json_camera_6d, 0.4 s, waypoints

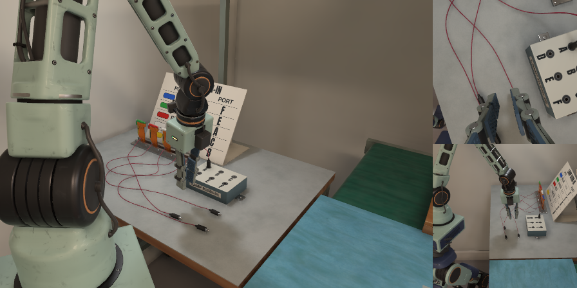R -76 86 882, -10 78 61, 64 -42 64, 22. Camera 554, 2 -90 -43
{"arm": {"position": [-0.076, 0.086, 0.882], "rotation": [-0.758, -0.463, 0.459, 0.643, -0.418, 0.641], "gripper": 0.022}}

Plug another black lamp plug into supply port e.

{"arm": {"position": [-0.107, 0.116, 0.865], "rotation": [-0.839, -0.039, 0.542, 0.514, -0.384, 0.767], "gripper": 0.022}}
